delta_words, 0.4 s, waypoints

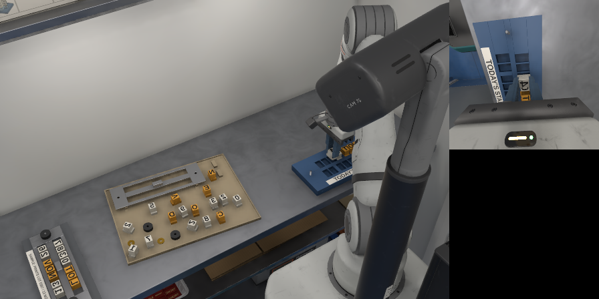R 285 1100 1156, 0 100 -1, -49 1 87, 20. Base. Camera 1159, -3 68 73, 100 4 0

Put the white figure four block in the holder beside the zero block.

R left 1 down 4 near 1 tipaway 0 close 20 B500500500
